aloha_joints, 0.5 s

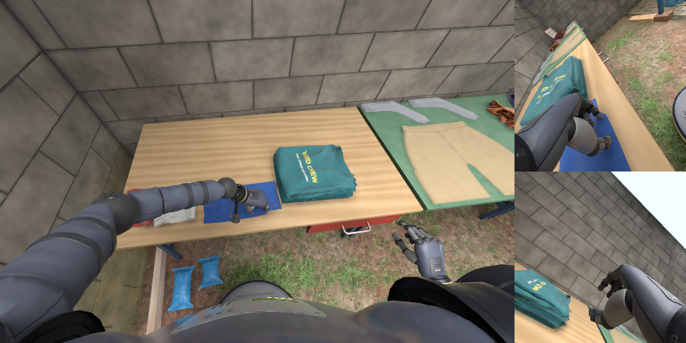R joints -47 17 30 92 -9 50 40, 283 -460 992, 86 4 -50, 50 2 86, 21, tips 15 22 124, 15 73 125, 7 44 74, -10 40 66, -21 39 60. L joints 51 15 -98 66 89 -29 -46, 453 -38 833, 0 0 -100, -8 100 0, 20, tips 15 -22 125, 15 -71 125, 7 -43 74, -10 -40 66, -21 -39 60. Torso joints 896. Base. Head -5 55. Camera 122 -7 1596, 57 -5 -82, -9 -100 0
[0.891, 0.266, -1.711, 1.152, 1.558, -0.504, -0.802, 0.21, 0.015, -0.022, 0.125, 0.015, -0.071, 0.125, 0.007, -0.043, 0.074, -0.010, -0.040, 0.066, -0.021, -0.039, 0.060, -0.824, 0.302, 0.522, 1.608, -0.153, 0.877, 0.700, 0.22, 0.015, 0.022, 0.124, 0.015, 0.073, 0.125, 0.007, 0.044, 0.074, -0.010, 0.040, 0.066, -0.021, 0.039, 0.060, 0.896, 0.000, 0.000, 0.000, -0.088, 0.960]

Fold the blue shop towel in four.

[0.845, 0.254, -1.689, 1.097, 1.570, -0.460, -0.835, 0.21, 0.015, -0.022, 0.125, 0.015, -0.071, 0.125, 0.006, -0.044, 0.075, -0.010, -0.040, 0.066, -0.021, -0.039, 0.060, -0.825, 0.302, 0.522, 1.609, -0.153, 0.877, 0.699, 0.22, 0.015, 0.021, 0.124, 0.015, 0.073, 0.126, 0.007, 0.044, 0.073, -0.010, 0.040, 0.066, -0.021, 0.039, 0.060, 0.896, 0.000, 0.000, 0.000, -0.085, 0.960]
